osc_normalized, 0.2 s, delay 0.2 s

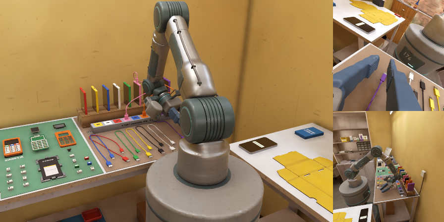R 389 -15 56, -71 -50 -50, -61 78 9, 24. Base. Camera -764 212 622, 91 -11 -39, -11 -99 3

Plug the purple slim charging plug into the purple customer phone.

[-0.007, -0.002, -0.015, -0.046, 0.028, 0.027, 0.46, 0.000, 0.000, 0.000]
